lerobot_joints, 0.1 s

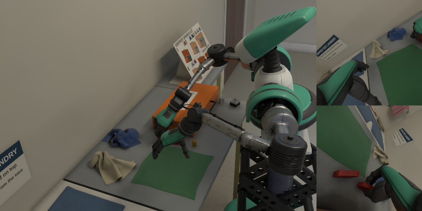R joints 91 40 -100 108 48 -43 14, 530 -21 836, 35 -13 -93, 42 91 2, 9, tips 15 33 124, 24 57 126, 6 58 125, -10 42 56, -22 42 51. L joints 50 103 -35 139 75 -59 48, 413 301 982, 0 0 -100, -100 2 0, 96, tips 15 12 123, 21 -106 124, 4 -106 125, -13 -107 122, -28 -104 102. Torso joints 218. Base. Camera 183 1346 1838, 21 -83 -51, -98 -21 -6
{"right_j1.pos": 90.8, "right_j2.pos": 39.8, "right_j3.pos": -99.9, "right_j4.pos": 108.1, "right_j5.pos": 48.5, "right_j6.pos": -42.8, "right_j7.pos": 13.8, "right_grip.pos": 10, "right_thumb_x.pos": 14.8, "right_thumb_y.pos": 33.4, "right_thumb_z.pos": 124.4, "right_index_x.pos": 23.6, "right_index_y.pos": 56.9, "right_index_z.pos": 125.8, "right_middle_x.pos": 6.1, "right_middle_y.pos": 58.2, "right_middle_z.pos": 125.3, "right_ring_x.pos": -10.5, "right_ring_y.pos": 42.1, "right_ring_z.pos": 55.9, "right_little_x.pos": -22.0, "right_little_y.pos": 41.8, "right_little_z.pos": 50.7, "left_j1.pos": 49.6, "left_j2.pos": 103.2, "left_j3.pos": -34.6, "left_j4.pos": 138.9, "left_j5.pos": 75.4, "left_j6.pos": -59.5, "left_j7.pos": 47.5, "left_grip.pos": 100, "left_thumb_x.pos": 15.1, "left_thumb_y.pos": 12.0, "left_thumb_z.pos": 123.1, "left_index_x.pos": 21.1, "left_index_y.pos": -105.7, "left_index_z.pos": 124.2, "left_middle_x.pos": 4.0, "left_middle_y.pos": -106.2, "left_middle_z.pos": 125.3, "left_ring_x.pos": -12.5, "left_ring_y.pos": -106.9, "left_ring_z.pos": 121.6, "left_little_x.pos": -28.1, "left_little_y.pos": -104.4, "left_little_z.pos": 102.2, "t1.pos": 218.3, "forward.pos": 0.0, "left.pos": 0.0, "turn_left.pos": 0.0}

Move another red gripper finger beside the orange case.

{"right_j1.pos": 90.3, "right_j2.pos": 39.9, "right_j3.pos": -100.0, "right_j4.pos": 108.1, "right_j5.pos": 47.7, "right_j6.pos": -42.5, "right_j7.pos": 14.2, "right_grip.pos": 0, "right_thumb_x.pos": 16.7, "right_thumb_y.pos": 49.6, "right_thumb_z.pos": 119.0, "right_index_x.pos": 22.2, "right_index_y.pos": 48.1, "right_index_z.pos": 122.1, "right_middle_x.pos": 5.7, "right_middle_y.pos": 51.4, "right_middle_z.pos": 122.3, "right_ring_x.pos": -10.3, "right_ring_y.pos": 42.0, "right_ring_z.pos": 56.2, "right_little_x.pos": -21.5, "right_little_y.pos": 41.4, "right_little_z.pos": 50.9, "left_j1.pos": 49.6, "left_j2.pos": 103.2, "left_j3.pos": -34.6, "left_j4.pos": 138.9, "left_j5.pos": 75.4, "left_j6.pos": -59.5, "left_j7.pos": 47.5, "left_grip.pos": 100, "left_thumb_x.pos": 15.1, "left_thumb_y.pos": 12.0, "left_thumb_z.pos": 123.1, "left_index_x.pos": 21.1, "left_index_y.pos": -105.7, "left_index_z.pos": 124.2, "left_middle_x.pos": 4.0, "left_middle_y.pos": -106.2, "left_middle_z.pos": 125.3, "left_ring_x.pos": -12.5, "left_ring_y.pos": -106.9, "left_ring_z.pos": 121.6, "left_little_x.pos": -28.1, "left_little_y.pos": -104.4, "left_little_z.pos": 102.2, "t1.pos": 218.3, "forward.pos": -0.1, "left.pos": 0.0, "turn_left.pos": 0.0}
